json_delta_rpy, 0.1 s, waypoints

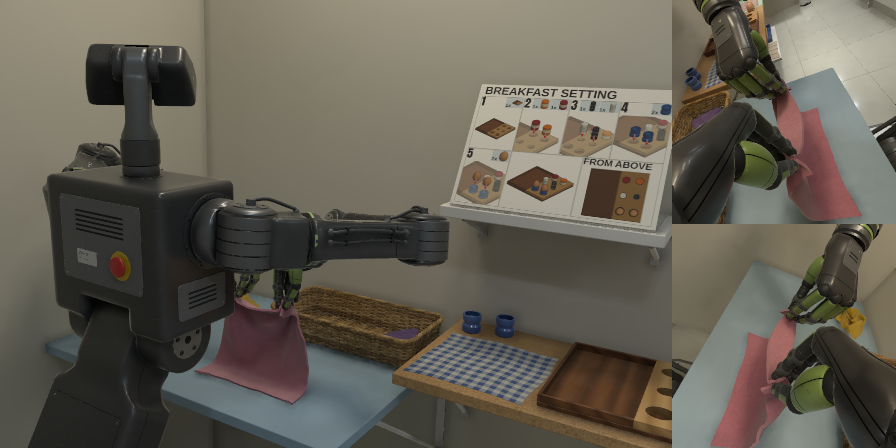R 392 -13 198, -28 5 -96, 16 99 0, 0, tips 15 37 124, 21 52 126, 5 51 127, -13 47 121, -28 49 109. L 394 121 197, -28 -7 -96, -19 98 -1, 0, tips 15 -35 125, 21 -51 126, 4 -48 126, -13 -47 122, -28 -49 110. Base. Camera -708 -872 707, 81 53 -23, 55 -83 2

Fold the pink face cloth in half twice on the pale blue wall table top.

{"right": {"position": {"x": 44.4, "y": 5.4, "z": -50.0}, "rotation": {"roll": -0.4, "pitch": -4.5, "yaw": 0.1}, "thumb": {"thumb_x": 4.7, "thumb_y": 34.8, "thumb_z": -17.9}, "index": {"index_x": -2.5, "index_y": -21.0, "index_z": -10.1}, "middle": {"middle_x": 0.4, "middle_y": -13.0, "middle_z": -7.3}, "ring": {"ring_x": 0.0, "ring_y": -0.1, "ring_z": -0.1}, "little": {"little_x": 0.2, "little_y": 0.5, "little_z": 0.0}}, "left": {"position": {"x": 44.4, "y": 5.4, "z": -50.0}, "rotation": {"roll": 0.5, "pitch": -2.1, "yaw": 0.0}, "thumb": {"thumb_x": 4.6, "thumb_y": -37.1, "thumb_z": -18.1}, "index": {"index_x": -2.4, "index_y": 22.6, "index_z": -11.2}, "middle": {"middle_x": 1.0, "middle_y": 10.6, "middle_z": -5.8}, "ring": {"ring_x": 0.0, "ring_y": 0.1, "ring_z": -0.1}, "little": {"little_x": 0.1, "little_y": -0.8, "little_z": 0.0}}, "base": {"forward": -0.2, "left": 0.1, "turn_left": 0.0}}
